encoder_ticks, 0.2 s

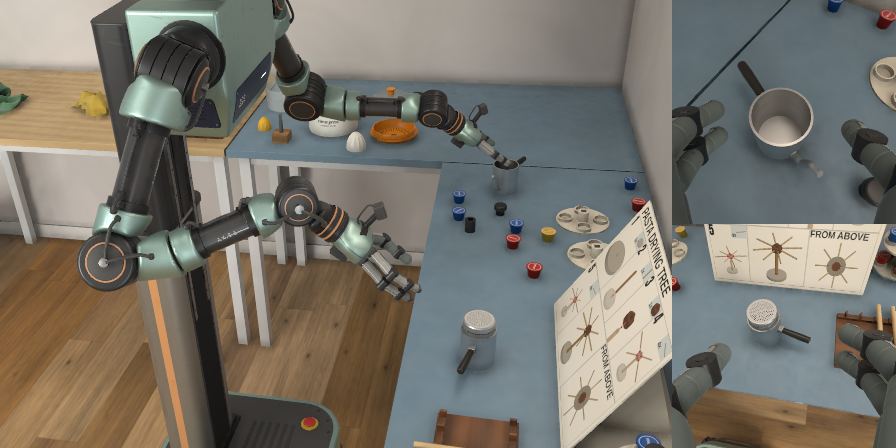R joints -22 32 136 20 -59 103, 460 -261 236, 75 15 -64, 20 -98 0, 83, tips 0 -51 145, 12 50 147, -12 50 147. L joints 5 27 84 1 -45 126, 596 495 113, 68 35 -65, 46 -89 0, 90, tips 0 54 145, 12 -53 146, -12 -53 146. Torso joints 829. Base. Camera 603 -1368 999, -20 84 -51, 98 21 -4
1793,2407,3600,2274,1378,3224,83,0,-51,145,12,50,147,-12,50,147,2099,2357,3004,2054,1532,3484,90,0,54,145,12,-53,146,-12,-53,146,829,0,0,2048

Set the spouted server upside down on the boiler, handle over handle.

1794,2407,3599,2275,1378,3224,84,0,-51,145,12,50,147,-12,50,147,2114,2343,2961,2038,1564,3479,79,0,48,145,12,-47,146,-12,-47,146,829,0,0,2048
